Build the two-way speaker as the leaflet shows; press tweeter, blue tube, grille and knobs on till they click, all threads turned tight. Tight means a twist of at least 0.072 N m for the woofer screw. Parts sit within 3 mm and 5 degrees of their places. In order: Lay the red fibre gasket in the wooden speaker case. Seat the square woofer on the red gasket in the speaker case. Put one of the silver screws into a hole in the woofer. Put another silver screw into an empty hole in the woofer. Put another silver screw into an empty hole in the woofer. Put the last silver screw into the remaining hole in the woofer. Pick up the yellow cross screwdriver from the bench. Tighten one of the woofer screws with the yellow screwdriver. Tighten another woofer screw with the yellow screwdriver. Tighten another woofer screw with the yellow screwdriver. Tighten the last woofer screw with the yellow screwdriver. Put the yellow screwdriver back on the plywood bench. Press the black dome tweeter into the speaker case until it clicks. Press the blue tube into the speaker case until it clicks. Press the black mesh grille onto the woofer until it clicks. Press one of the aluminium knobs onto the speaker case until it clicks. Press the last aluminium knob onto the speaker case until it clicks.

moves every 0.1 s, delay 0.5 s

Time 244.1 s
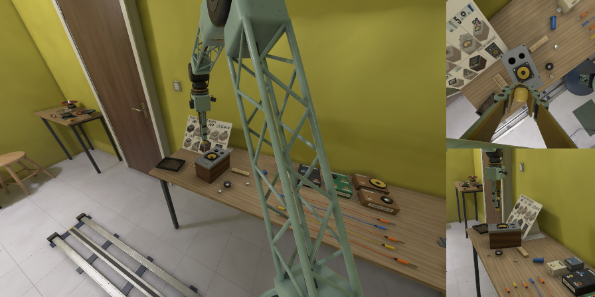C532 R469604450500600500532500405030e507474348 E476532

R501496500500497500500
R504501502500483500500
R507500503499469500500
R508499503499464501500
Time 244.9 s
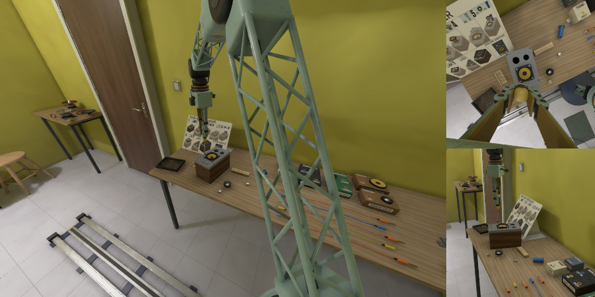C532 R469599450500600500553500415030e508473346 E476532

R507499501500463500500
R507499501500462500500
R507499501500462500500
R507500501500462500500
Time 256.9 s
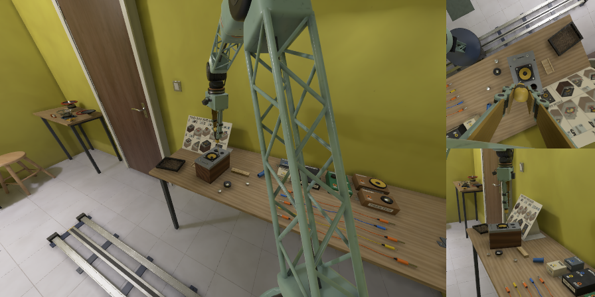C532 R489603452500600500456500590030e518472348 E476532

R500503501500541500500
R500503501499540500500
R500503501500540500500
R501503501500540501500
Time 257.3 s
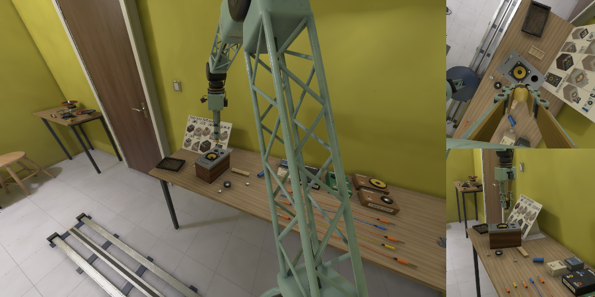C532 R489603453500600500515500599030e517472348 E476532

R501503501500540501500
R502503501500540501500
R501503500500540501500
R501503500500540501500
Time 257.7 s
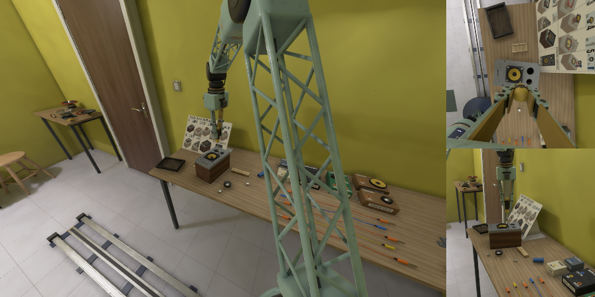C532 R490603454501600500569499572030e517472348 E476532

R501503500500540500500
R501503500500540500500
R501503500500540501500
R501503499500540501500
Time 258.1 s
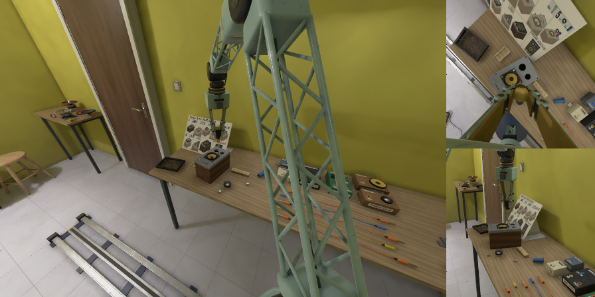C532 R490603454500600500598500520030e518472349 E476532

R501503499500540501500
R500503499500540500500
R500503499500541500500
R500503499500541500500
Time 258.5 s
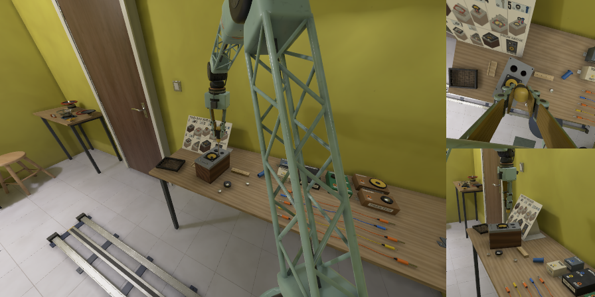C532 R491603454500600500592500460030e518472349 E476532

R500503499500540501500
R500503499500540501500
R500503498500540500500
R499503498500540500500
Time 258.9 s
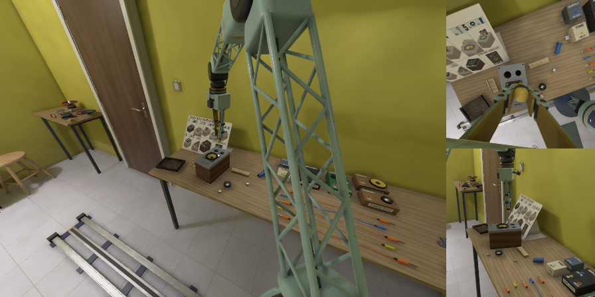C532 R491603454500600500552500415030e518472348 E476532

R499503499500540500500
R499503499500540500500
R499503499500540500500
R499503498500540500500
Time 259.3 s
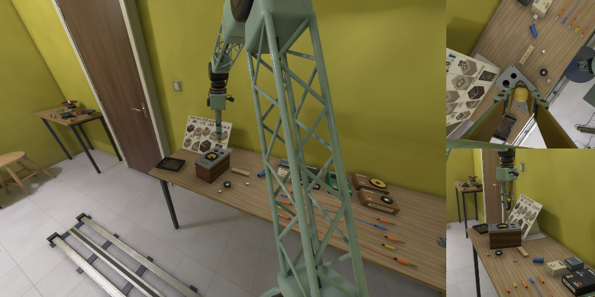C532 R492603453500600500493500400030e519472348 E476532

R499503499500529500500
R499503499500513500500
hold
hold
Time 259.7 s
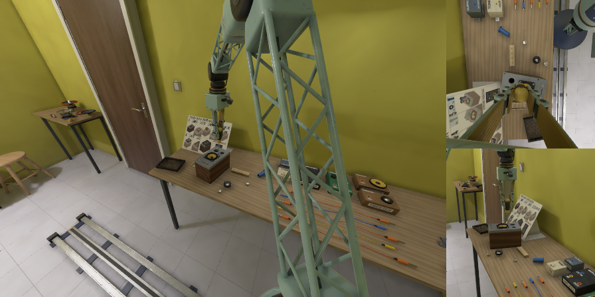C532 R491603452500600499437500422030e518472348 E476532

R500499500
R500496500
R500495500
R500497500501497500500
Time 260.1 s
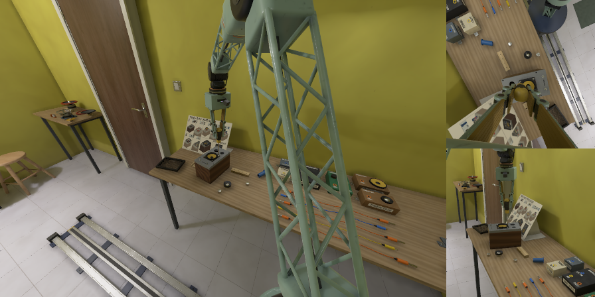C532 R491603452500600500415500448030e518471347 E476532

R500500500500483500500
R501500500500468500500
R501500502500462500500
R501500502500461500500
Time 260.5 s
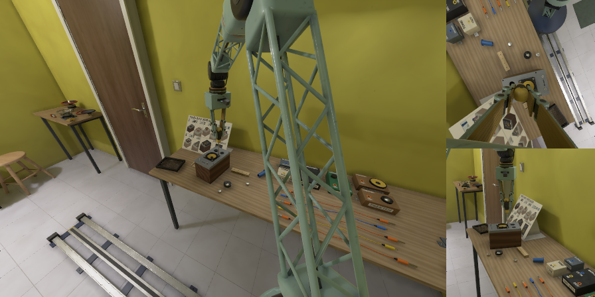C532 R491602452500600500415500448030e518471347 E476532

R501500502500461500500
R500500501500462500500
R500499501500462500500
R500500502500461500500
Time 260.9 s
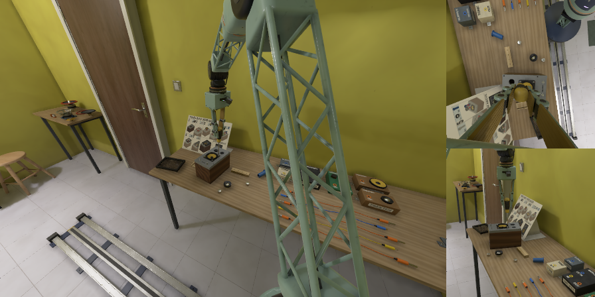C532 R491602452500600500437500423030e519471347 E476532

R500500502500461500500
R499500502500461500500
R499499501501461500500
R499499501501461500500
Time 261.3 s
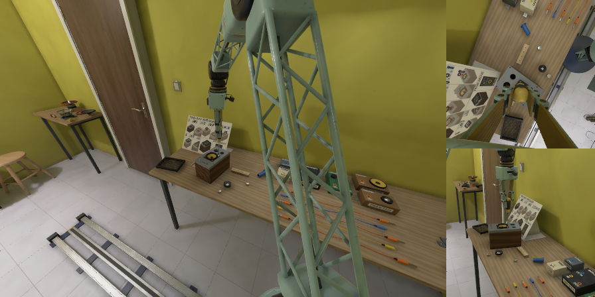C532 R491602453500600500492500400030e519471347 E476532

R499499501500460500500
R499500501500460500500
R498500501500461500500
R498500500500461500500
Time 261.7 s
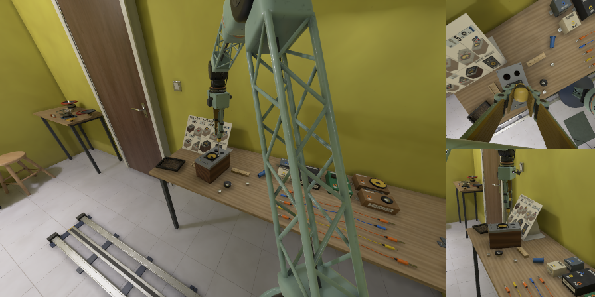C532 R491602454500600500550500414030e519472348 E476532

R498500500500461500500
R499500500500461500500
R499500500500461500500
R499500499500461500500
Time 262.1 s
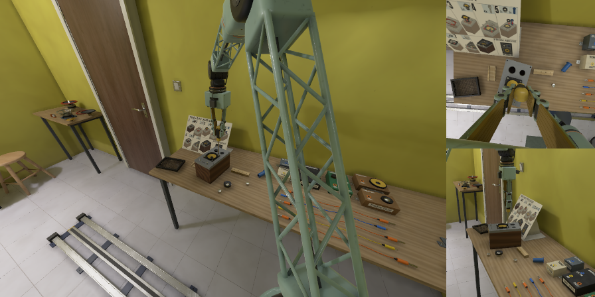C532 R491602454500600500591500459030e518472348 E476532

R498500499500461500500
R499500499500461500500
R499500499500461500500
R499499498500461500500
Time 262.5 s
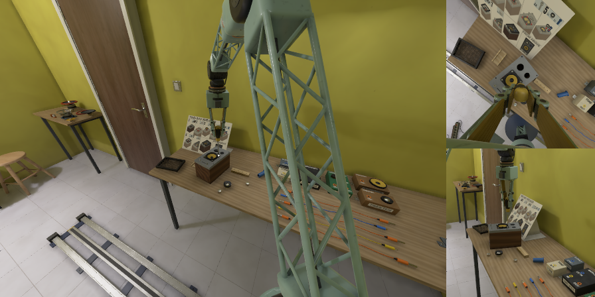C532 R490602454500600500598500518030e518472348 E476532

R499499498501461500500
R500500499500461500500
R500500499500461500500
R500500499500461500500
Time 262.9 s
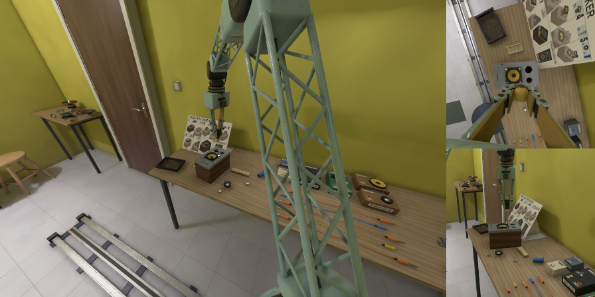C532 R490602454500600500570500571030e518472348 E476532

R500499498500460500500
R501499499500460500500
R501500499500462500500
R500501499500475500500
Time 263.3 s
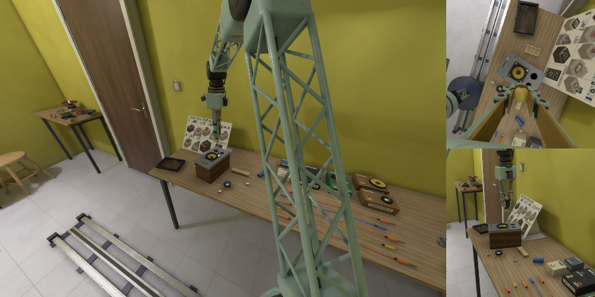C532 R489602453500600500516500599030e518472348 E476532

R500502499500491500500
R500504500
R500505500500501500500
R500504500500513500500
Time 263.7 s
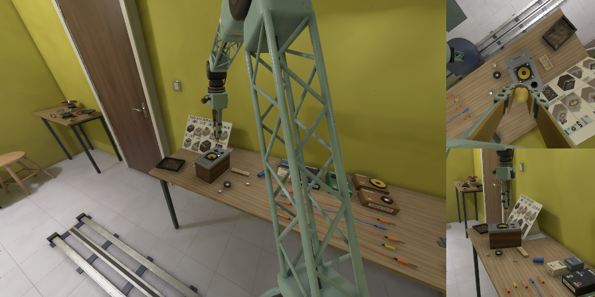C532 R489602452500600500457500590030e518472347 E476532

R500503501500529500500
R499503501500538500500
R500503501500540500500
R500503501500540500500
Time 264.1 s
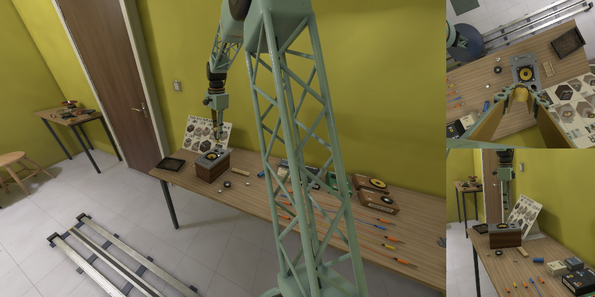C532 R489603452500600500444500583030e518472347 E476532

R500503502499540501500
R500503502499540501500
R500503501500541500500
R501503501500541500500
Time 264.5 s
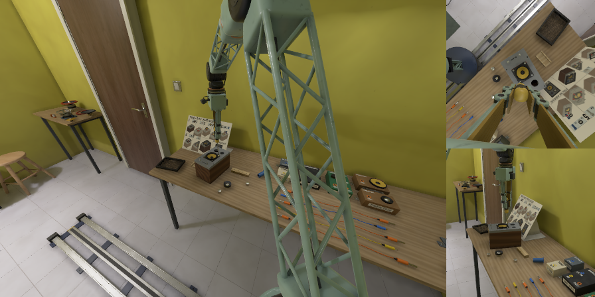C532 R489603453500600500484500599030e517472348 E476532

R501503501500540501500
R501503501500540501500
R501503501500540500500
R501503501500540500500
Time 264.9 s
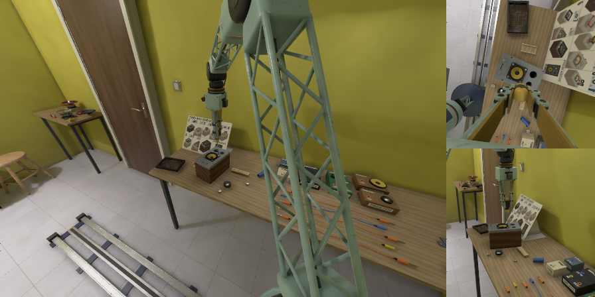C532 R489603454500600500544500590030e517472349 E476532

R501503500500540501500
R501503500500540501500
R501503500500540501500
R501503500500540501500
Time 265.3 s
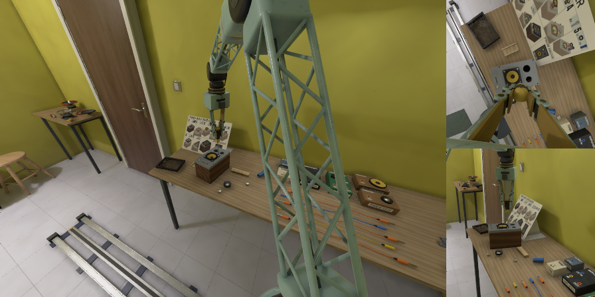C532 R490603454500600500588500548030e518472349 E476532

R501503499500540501500
R501503500500540501500
R501503499500540500500
R500503499500540500500
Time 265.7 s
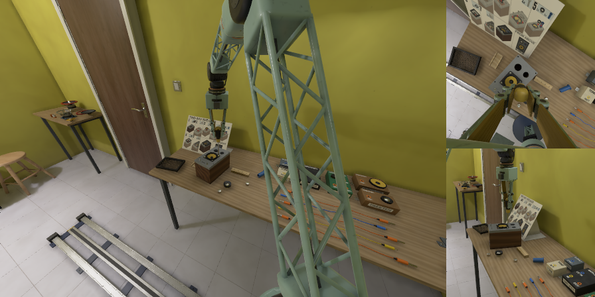C532 R491603454500600500599500489030e518472349 E476532

R500503499500540500500
R500503499500540501500
R500503499500540501500
R500503499500540500500
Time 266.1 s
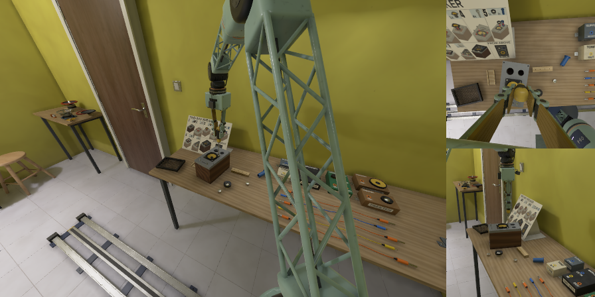C532 R491603454500600500575500434030e518472349 E476532

R500503499500540500500
R500503498500540500500
R499503498501540500500
R499503499500540500500
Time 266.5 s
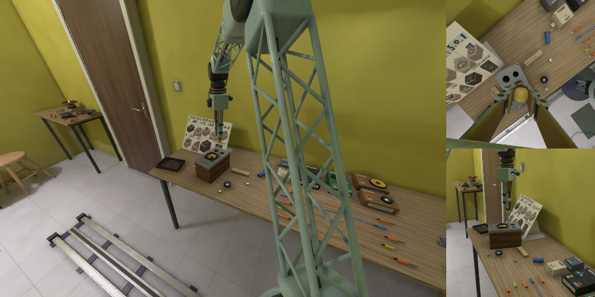C532 R492603453500600500524500403030e518472348 E476532

R499503499500540500500
R499503499500540500500
R499503499501530500500
R499503499500513500500
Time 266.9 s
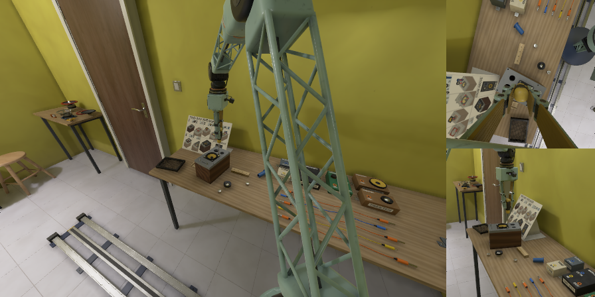C532 R492603453500600500464500407030e518472348 E476532

hold
hold
R500499500
R500496500
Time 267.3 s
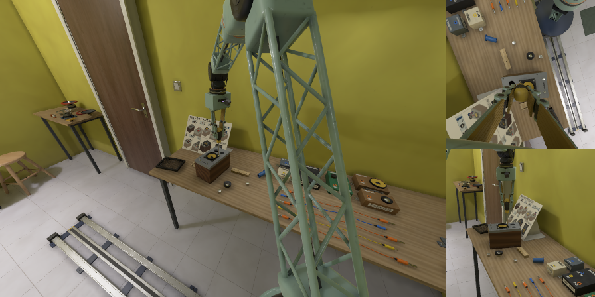C532 R491603452500600500418500443030e518472348 E476532

R500495500
R500498500501497500500
R500500501500483500500
R501500501500468500500
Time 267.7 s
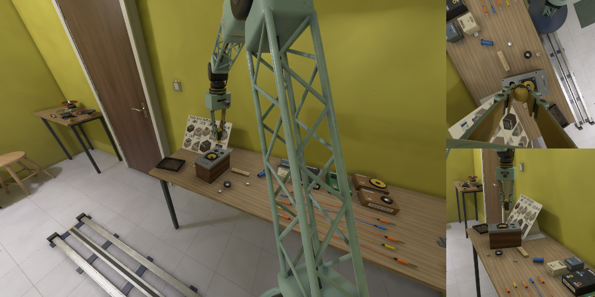C532 R491603452500600500415500448030e518471347 E476532

R501500501500462500500
R501499501500462500500
R501500502500462500500
R500500502500461500500
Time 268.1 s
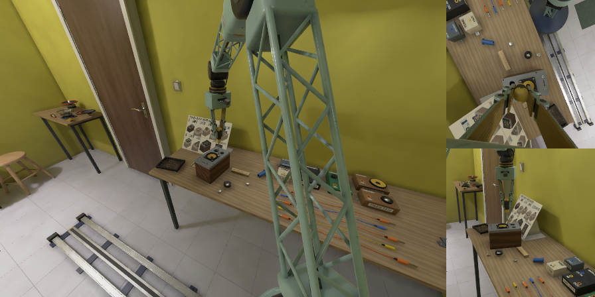C532 R491602452500600500418500443030e519471347 E476532

R500500501500460500500
R500499501500461500500
R499500502501461500500
R499500502500461500500
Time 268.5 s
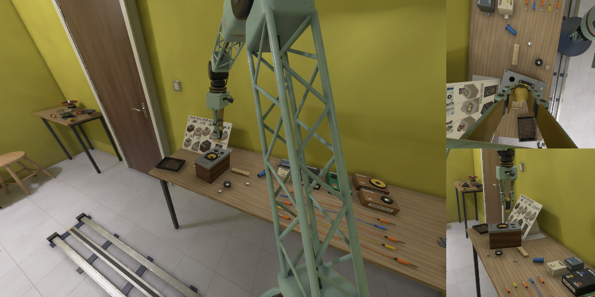C532 R492602453500600500462500407030e519471347 E476532

R499499501500461500500
R499499501500461500500
R499500501500461500500
R499500501500461500500
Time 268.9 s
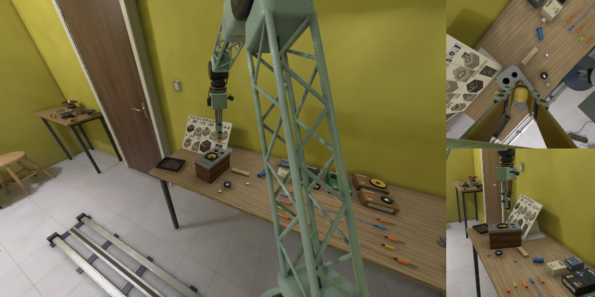C532 R492602453500600500522500403030e519472348 E476532

R498500501500461500500
R498500500500460500500
R499500500500461500500
R499500500500461500500
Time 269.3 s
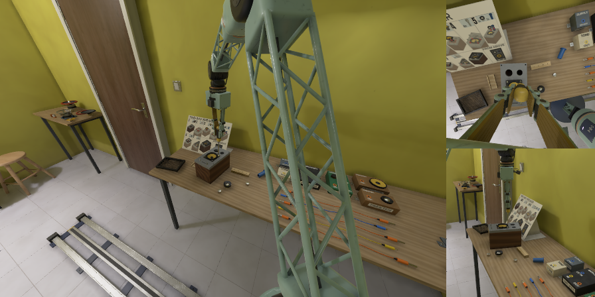C532 R491602454500600500574500433030e518472348 E476532

R498500500500461500500
R498500499500461500500
R499499499500461500500
R499499499500461500500
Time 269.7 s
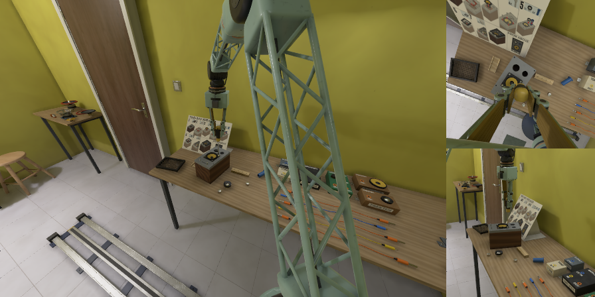C532 R490602454500600500599500488030e518472348 E476532

R499500499500461500500
R499500498500461500500
R500500498500461500500
R500500499500461500500
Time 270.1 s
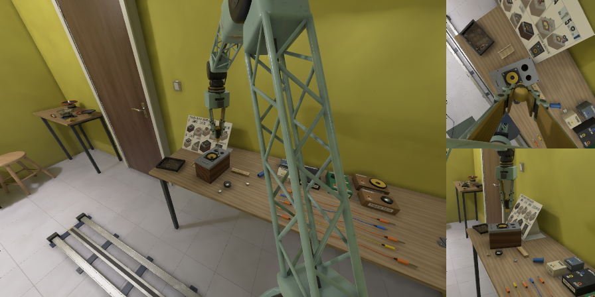C532 R490602454500600500588500547030e518472349 E476532

R500499499500461500500
R500499499500461500500
R500500498500461500500
R500500498500461501500
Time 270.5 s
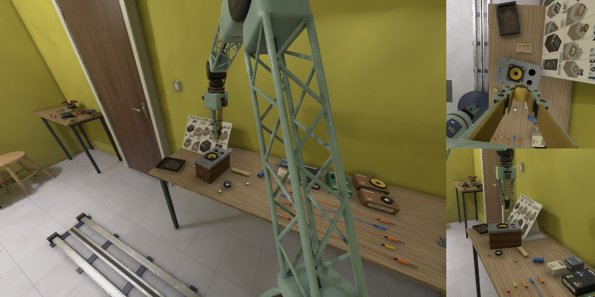C532 R489602453500600500545500589030e517472348 E476532

R501499499500462500500
R501500499500474500500
R500502500
R500504500500499500500
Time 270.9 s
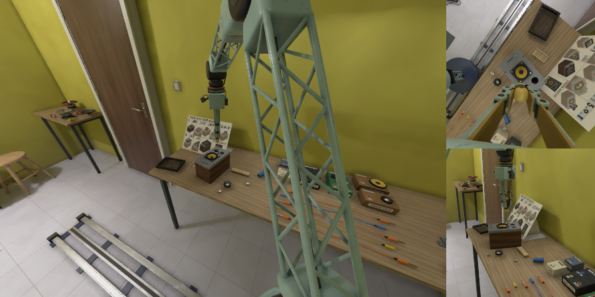C532 R489602453500600500486500599030e517472348 E476532

R500506500500501500500
R500505500500513500500
R499503501500529500500
R499503501500538500500
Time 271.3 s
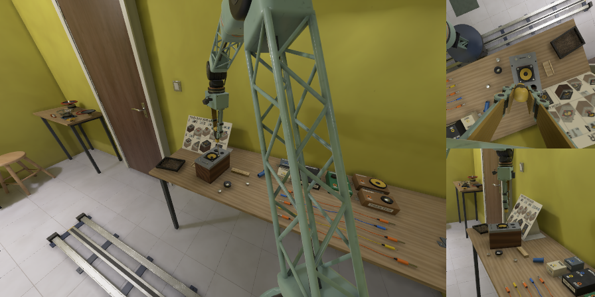C532 R489602452500600500443500582030e518471347 E476532

R500503501500540500500
R500503501500540501500
R500503502500540501500
R500503502500540500500
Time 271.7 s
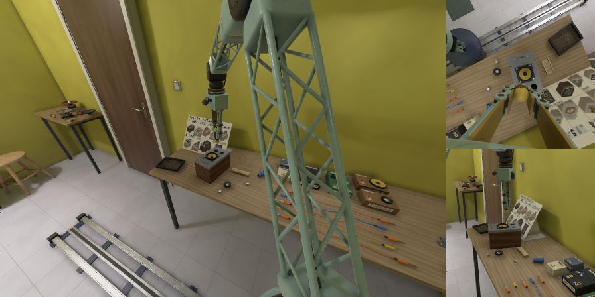C532 R489603452500600500456500590030e517472348 E476532

R500503501500540500500
R501503501500540501500
R502503501500540501500
R501503501499540501500
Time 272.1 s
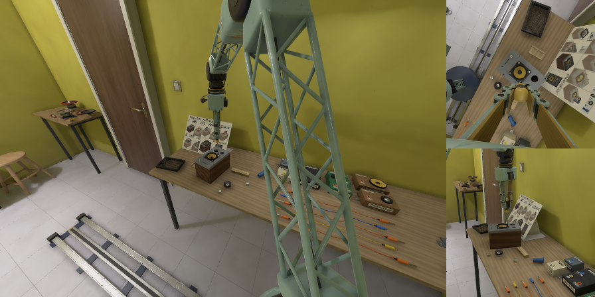C532 R489603453500600500515500599030e517472348 E476532

R501503501500540500500
R501503501500540500500
R501503501500540500500
R501503500500540501500
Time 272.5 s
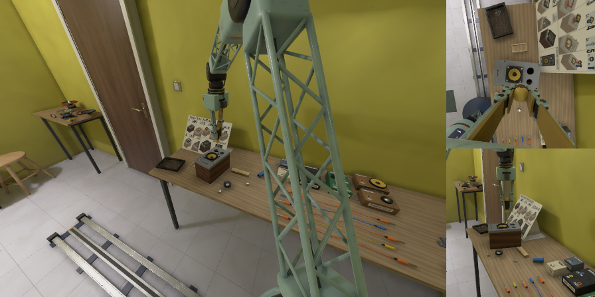C532 R489603454500600500569500573030e517472348 E476532

R501503500500540501500
R501503500500541501500
R501503500500541500500
R501503499500540500500
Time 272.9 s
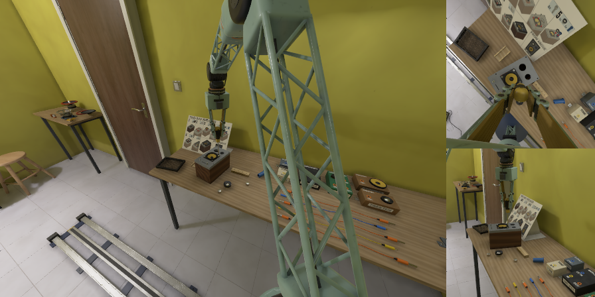C532 R490603454500600500598500520030e518472349 E476532

R501503499500540501500
R501503499500540501500
R500503499500540500500
R500503499500540500500
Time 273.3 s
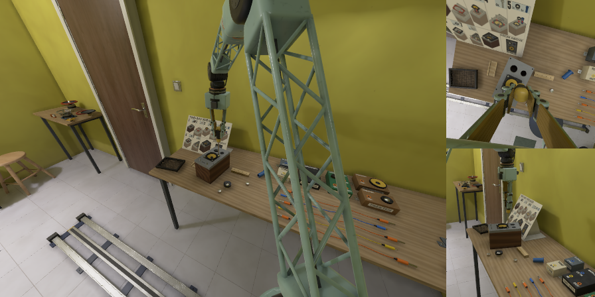C532 R491603454500600500591500459030e518473349 E476532

R500503499500540500500
R500503498500540501500
R499503499500540500500
R499503498500540500500
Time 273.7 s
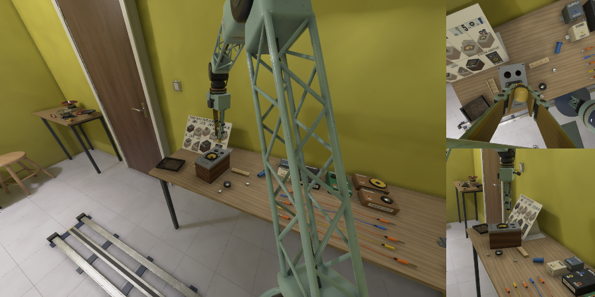C532 R492603454500600500552500414030e518472349 E476532

R499503498500540500500
R500503498500540501500
R499503499500540501500
R498503499500540500500
